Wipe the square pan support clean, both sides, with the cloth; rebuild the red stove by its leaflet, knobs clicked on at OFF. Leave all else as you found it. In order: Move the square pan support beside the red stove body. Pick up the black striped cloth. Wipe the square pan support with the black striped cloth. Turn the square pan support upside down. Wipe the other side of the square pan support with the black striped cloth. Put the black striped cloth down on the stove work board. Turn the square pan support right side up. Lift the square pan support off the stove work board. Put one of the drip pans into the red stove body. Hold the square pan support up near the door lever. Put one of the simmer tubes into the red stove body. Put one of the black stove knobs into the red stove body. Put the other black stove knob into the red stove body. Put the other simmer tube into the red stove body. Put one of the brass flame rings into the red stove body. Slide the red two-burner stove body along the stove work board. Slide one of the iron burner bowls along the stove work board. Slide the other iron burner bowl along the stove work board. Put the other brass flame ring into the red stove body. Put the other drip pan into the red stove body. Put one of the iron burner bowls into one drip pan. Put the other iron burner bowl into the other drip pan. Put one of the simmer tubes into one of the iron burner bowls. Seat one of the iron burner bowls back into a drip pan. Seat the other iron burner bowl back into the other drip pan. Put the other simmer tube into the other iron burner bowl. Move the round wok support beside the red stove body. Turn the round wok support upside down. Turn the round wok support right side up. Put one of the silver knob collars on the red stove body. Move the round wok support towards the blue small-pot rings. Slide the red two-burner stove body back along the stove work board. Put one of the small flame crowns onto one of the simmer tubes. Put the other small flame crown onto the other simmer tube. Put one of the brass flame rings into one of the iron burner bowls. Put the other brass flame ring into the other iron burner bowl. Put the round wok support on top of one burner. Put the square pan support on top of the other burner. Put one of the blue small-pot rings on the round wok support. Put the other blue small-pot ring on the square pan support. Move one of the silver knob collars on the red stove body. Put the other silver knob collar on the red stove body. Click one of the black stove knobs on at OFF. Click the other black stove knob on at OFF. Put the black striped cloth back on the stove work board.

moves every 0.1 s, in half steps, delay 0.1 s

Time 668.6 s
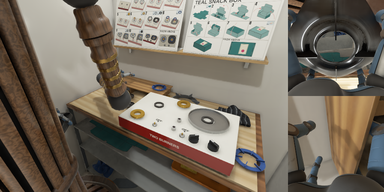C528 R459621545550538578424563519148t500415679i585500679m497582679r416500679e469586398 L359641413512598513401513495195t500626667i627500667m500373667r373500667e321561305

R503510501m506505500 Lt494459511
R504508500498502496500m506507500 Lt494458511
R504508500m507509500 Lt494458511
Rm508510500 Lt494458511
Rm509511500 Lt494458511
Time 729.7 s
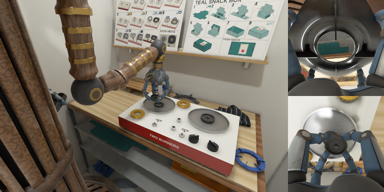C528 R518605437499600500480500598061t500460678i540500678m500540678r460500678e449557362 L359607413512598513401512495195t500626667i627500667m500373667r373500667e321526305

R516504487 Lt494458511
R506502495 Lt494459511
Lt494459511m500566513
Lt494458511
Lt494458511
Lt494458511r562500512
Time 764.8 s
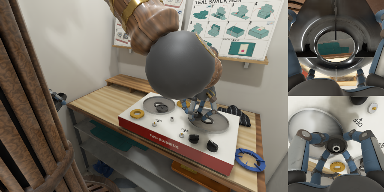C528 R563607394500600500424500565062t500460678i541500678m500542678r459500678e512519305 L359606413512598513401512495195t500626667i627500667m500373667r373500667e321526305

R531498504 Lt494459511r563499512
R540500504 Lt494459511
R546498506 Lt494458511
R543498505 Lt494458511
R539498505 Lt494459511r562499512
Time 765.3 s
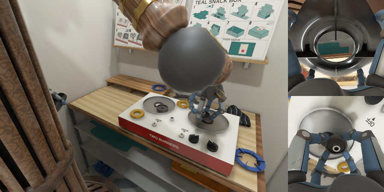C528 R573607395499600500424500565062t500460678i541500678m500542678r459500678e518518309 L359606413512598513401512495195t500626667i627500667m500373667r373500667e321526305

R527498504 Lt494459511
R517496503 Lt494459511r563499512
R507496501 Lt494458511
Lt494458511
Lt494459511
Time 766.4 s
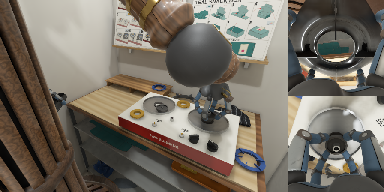C528 R579608396500600500424500565062t500460678i541500678m500542678r459500679e522517312 L359606413512598513401512495195t500626667i627500667m500373667r373500667e321526305

R497516499 Lt494459511
R497514499 Lt494458511
R498508501 Lt494458511
R498504501 Lt494459511
Lt494459511
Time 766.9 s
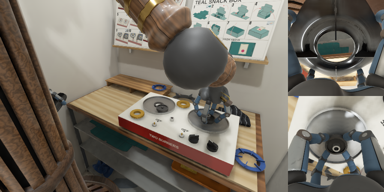C528 R579612396501600500424500565062t500460678i541500678m499542678r459500679e521519312 L359606413512598513401512495195t500626667i627500667m500373667r373500667e321526305

Lt494459511
Rm500482493 Lt494458511
Lt494458511
R498500501t500508497i485501494m500485494r516501494 Lt494459511
Rt500503499i494501498m500494498r507500498 Lt494459511
Rt500499500i501500500m499500500r499500500 Lt494459511
Rt500499500m499501500 Lt494458511
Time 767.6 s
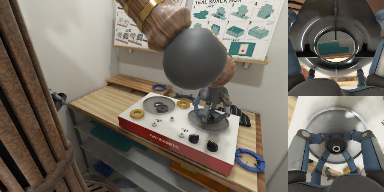C528 R579612396501600500424500565063t500460678i541500678m500542678r459500679e520519312 L359606413512598513401512495195t500626667i627500667m500373667r373500667e321526305

Rt500498500i501500500m499501500r498500500 Lt494458511
Rt500498500i502500500m500502500r498500500 Lt494459511
Rt500496500i504500500m500504500r495500500 Lt494459511
Rt500494500i506500500m500506500r493500500 Lt494458511
Rt500495501m500504500 Lt494458511
Rt500496501r497500500 Lt494459511
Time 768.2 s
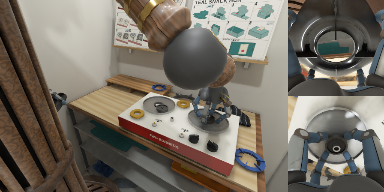C528 R579613396501600500424500565074t500454678i546500679m499548679r453500679e521519313 L359606413512598513401512495195t500626667i627500667m500373667r373500667e321526305

Lt494459511
R497484499m501500500 Lt494458511
R499468498 Lt494458511
R500460500 Lt494459511
R496462502t500498500i502500500m500501500r499500500 Lt494459511
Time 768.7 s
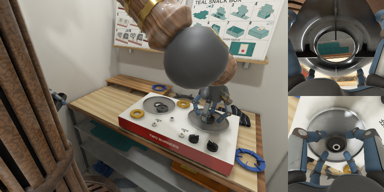C528 R579609395501600500424501566079t500451679i549500679m500550679r450500679e521518311 L359606413512598513401512495195t500626667i627500667m500373667r373500667e321526305

R491472505m500502500r498500500 Lt494458511
R482484509i502500500 Lt494458511
R465488516 Lt494459511
R448486522 Lt494459511
R434486529500498500500 Lt494458511
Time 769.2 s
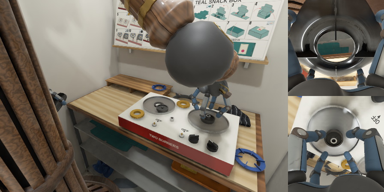C528 R576603397501600500424501565083t500449679i551500679m500551679r449500679e521516310 L359606413512598513401512495195t500626667i627500667m500373667r373500667e321526305

R425488534498496501500 Lt494458511
R417494536499494503500 Lt494459511
R415496537501492502500 Lt494459511m501565513
R417498536501492502500 Lt494458511
R417500536499494503500 Lt494458511
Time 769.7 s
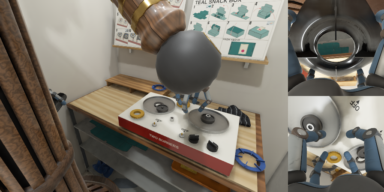C528 R556601406501600500422500562083t500449679i552500679m500551679r448500679e517520310 L359606413512598513401512495195t500626667i627500667m500373667r373500667e321526305

R419502535498494501500 Lt494459511
R424502532498494501500 Lt494459511
R430504529 Lt494459511
R437508526501498502500 Lt494458511
R446508521 Lt494458511
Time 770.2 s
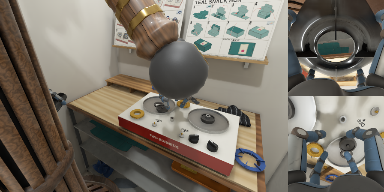C528 R535601415500600499419501558083t500449679i552500679m500551679r448500679e514525314 L359606413512598513401512495195t500626667i627500667m500373667r373500667e321526305

R456508516500498500500 Lt494459511
R468506512 Lt494459511
R480504508 Lt494459511
R488502504 Lt494458511
Lt494458511
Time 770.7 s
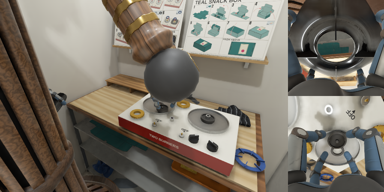C528 R525604419500600500418500557083t500449679i552500679m500551679r448500679e512528316 L359606413512598513401512495195t500626667i627500667m500373667r373500667e321526305

Lt494459511
Lt494459511
Lt494459511
R497502499 Lt494458511
R497508499 Lt494458511
R500516500 Lt494459511
R500522500 Lt494459511
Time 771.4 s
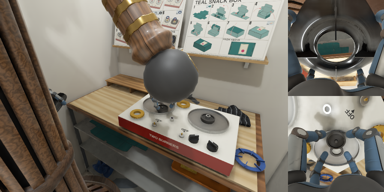C528 R524605419500600500418500557083t500449679i552500679m500551679r448500679e512528316 L359606413512598513401512495195t500626667i627500667m500373667r373500667e321526305

R497524499 Lt494459511
R497522499 Lt494458511
R498516501 Lt494458511
R498510501 Lt494459511
R498506501 Lt494459511m500565513
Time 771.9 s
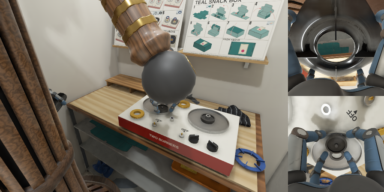C528 R524611419500600500418500557083t500449679i552500679m500551679r448500679e511529317 L359606413512598513401512495195t500626667i627500667m500373667r373500667e321526305

Lt494459511
Lt494458511
Rt500502500i498500500m500498500r502500500 Lt494458511
Rt500505500i495500500m500495500r506500500 Lt494459511
Rt500505500 Lt494459511
Rt500505500i495500500m500495500r506500500 Lt494459511
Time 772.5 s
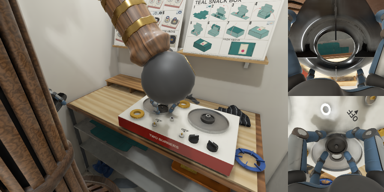C528 R524612419500600500418500557079t500451679i550500679m500550679r450500679e510529317 L359606413512598513401512495195t500626667i627500667m500373667r373500667e321526305

Rt500505500i495500500m500495500r506500500 Lt494458511
Rt500505500i494500500m500495500r506500500 Lt494458511
Rt500505500i499500500m500495500r502500500 Lt494459511
Rt500505500m500500499r501500499 Lt494459511
Rt500505500 Lt494458511
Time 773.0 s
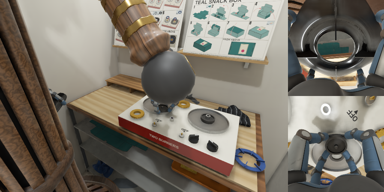C528 R524611419500600500418500557066t500458679i547500680m500544679r457500680e511529317 L359606413512598513401512495195t500626667i627500667m500373667r373500667e321526305

Rt500502499i494500498m500495498r506500498 Lt494458511
Rt500506497i487500496m500486496r513500496 Lt494459511
Rt500511495i481500493m500481494r519500493 Lt494459511
Rt500513495i479501493m500480494r520500493 Lt494459511
Rm500481494 Lt494458511
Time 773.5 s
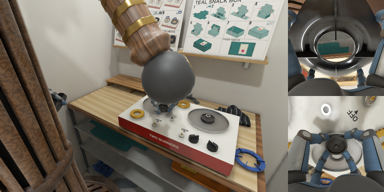C528 R524611419500600499418500557064t500460679i546499679m500543678r458500679e511529317 L359606413512598513401512495195t500626667i627500667m500373667r373500667e321526305

Lt494458511
R498496501t500512495i481503493r519499493 Lt494459511
R498490501 Lt494459511
R498482501 Lt494458511
R498474501t500513495i481505493 Lt494458511
R497476499 Lt494459511
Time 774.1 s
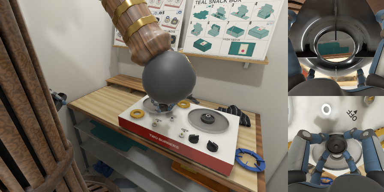C528 R524609419500600500418500557064t500460679i545497679m500543679r458500679e511529317 L359606413512598513401512495195t500626667i627500667m500373667r373500667e321526305

R496482500 Lt494459511
R497490504t500506498i491499497m499485494r513502495 Lt494458511
R499498507 Lt494458511
R497502511t500502500i497498500m499489496r510502497 Lt494459511
R496502506t500503500i497500500m500491497 Lt494459511
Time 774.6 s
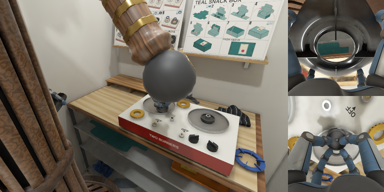C528 R524606421500600500418500557035t500473674i526500672m500528674r474500673e511529318 L359606413512598513401512495195t500626667i627500667m500373667r373500667e321526305

Rt500502500i498500500m500494498r505500499 Lt494458511
Rt500502500i498500500m499494498r505501498 Lt494458511
R497498499500500500500 Lt494459511
Lt494459511
Lt494458511
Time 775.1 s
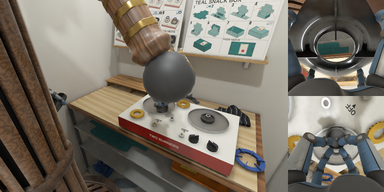C528 R523606422500600500418499557028t500476674i523500672m500524674r477499673e511530319 L359606413512598513401512495195t500626667i627500667m500373667r373500667e321526305

Lt494458511
Lt494459511
Lt494459511
Lt494458511
Lt494458511
Lt494459511
Lt494459511
Lt494458511
Lt494458511
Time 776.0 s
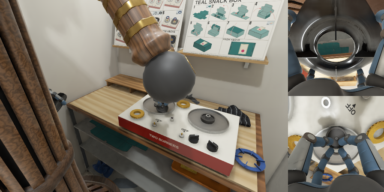C528 R523606422500600501418499557027t500477674i523500672m499523673r478500673e511530319 L359606413512598513401512495195t500626667i627500667m500373667r373500667e321526305

Lt494459511
Lt494459511
Lt494458511
Lt494458511
Lt494459511
Lt494459511
Lt494458511
Lt494458511
Lt494459511
R500500496499504498500t500495501i505500502m501502501r498500501 Lt494459511
R500500496499508498500t500483504i517500505m501515504r484500504 Lt494458511
R499498494500516500500t500475505i526500506m501526506r473499506 Lt494458511
R500496496500522500500t500478503i524500504m500525504r474499504 Lt494459511
R498494496498530501500r484500502 Lt494459511
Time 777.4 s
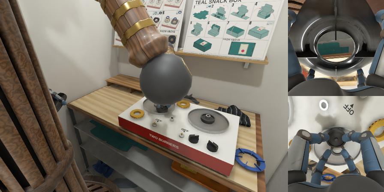C528 R524606421500600501423500564066t500456679i542500678m500541678r459500678e510531318 L359606413512598513401512495195t500626667i627500667m500373667r373500667e321526305

R498494496498538501500 Lt494458511
R499496494499542498500t500499500i502500500m500502500 Lt494458511
R499494494499542498500 Lt494459511
R500494496500540500500 Lt494459511
R500494496500540500500 Lt494458511
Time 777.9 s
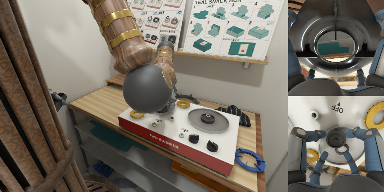C528 R524604420500600500451500587084t500448679i552500679m500552679r449500679e500536319 L359606413512598513401512495195t500626667i627500667m500373667r373500667e321526305

R500494496497536499500 Lt494458511
R498494496497528499500 Lt494459511
R498496496500520500500 Lt494459511
R499498498500514500500 Lt494458511
Lt494458511
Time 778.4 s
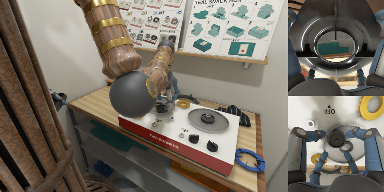C528 R524603419500600500477500597084t500448679i552500679m500552679r449500679e492540321 L359606413512598513401512495195t500626667i627500667m500373667r373500667e321526305

R498498501500502500500 Lt494459511
Lt494459511
Lt494458511
Lt494458511
Rt500494502i510500503m500506502r489500503 Lt494459511
Rt500477505i530500504m500523505r471500505 Lt494459511
Rt500461504i566500495m500542503r434500496 Lt494458511
Rt500455499i573500483m500548498r427500483 Lt494458511
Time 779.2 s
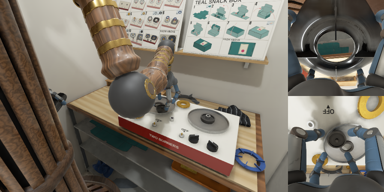C528 R524603419500600500479500598101t500439682i563500682m500560681r437500682e492541321 L359606413512598513401512495195t500626667i627500667m500373667r373500667e321526305

Rt500466495i559500477m500536495r447500481 Lt494459511
Rt500481495i527500485 Lt494459511
Ri515500489r485500489 Lt494458511
Rr488500491 Lt494458511
Lt494459511
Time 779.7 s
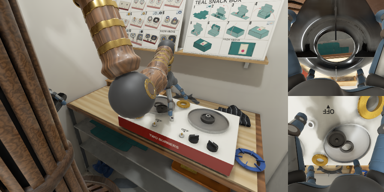C528 R524603419500600500479500598195t500390679i641500662m500609679r363500664e492541321 L359606413512598513401512495195t500626667i627500667m500373667r373500667e321526305

Rt500504500m500498500 Lt494459511
Rt500513500m500493500 Lt494458511
Rt500513500m500488500 Lt494458511
Rt500510500m500489500 Lt494459511
Rt500506500m500489500 Lt494459511
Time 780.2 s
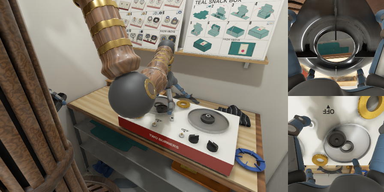C528 R524603419500600500479500598177t500403679i646500658m500600679r354500657e492541321 L359606413512598513401512495195t500626667i627500667m500373667r373500667e321526305

Rt500504500m500489500 Lt494458511
Rt500504500m500489500 Lt494458511
Rt500506500m500489500 Lt494459511
Rt500508500m500489500 Lt494459511
Rt500508500m500489500 Lt494458511
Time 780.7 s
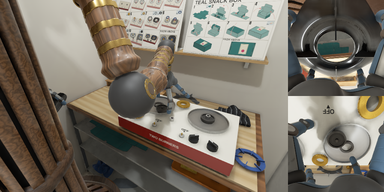C528 R524603419500600500479500598152t500412679i646500658m500583679r354500657e492541321 L359606413512598513401512495195t500626667i627500667m500373667r373500667e321526305

Rt500508500m500489500 Lt494458511
Rt500507500m500488500 Lt494459511
Rt500508500m500488500 Lt494459511
Rt500508500m500488500 Lt494458511
Rt500508500m500488500 Lt494458511
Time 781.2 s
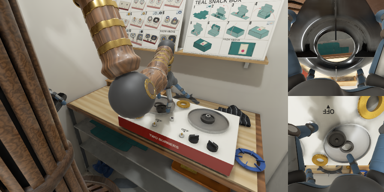C528 R524603419500600500479500598122t500424679i646500658m500565679r354500657e492541321 L359606413512598513401512495195t500626667i627500667m500373667r373500667e321526305

Rt500510500m500488500 Lt494459511
Rt500512500m500494500 Lt494459511
Rt500512500m500495500 Lt494458511
Rt500512500 Lt494458511
Rt500506499i499500501m500488497r501500501 Lt494459511
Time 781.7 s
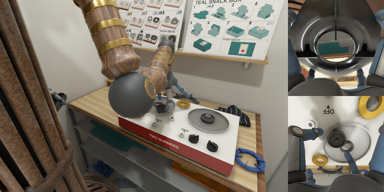C528 R524603419500600500479500598092t500441679i646500658m500553679r354500657e492541321 L359606413512598513401512495195t500626667i627500667m500373667r373500667e321526305

Rt500501500i500500499m500499500r501500500 Lt494459511m501565513
Rt500503500 Lt494458511
Ri501500499m500505501r499500499 Lt494458511
Lt494459511
Lt494459511
Lt494458511
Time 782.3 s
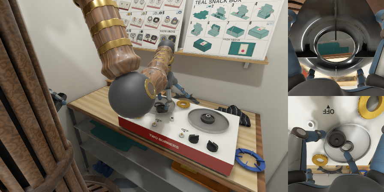C528 R524603419500600500479500598083t500449679i647500657m500551679r353500657e492541321 L359606413512598513401512495195t500626667i627500667m500373667r373500667e321526305

Lt494458511
Lt494459511
R497500499500510500500 Lt494459511
R497500499500524500500 Lt494459511
R498500501499542498500 Lt494458511
R498502501499556498500 Lt494458511
R496502502500564500500e454522524 Lt494459511
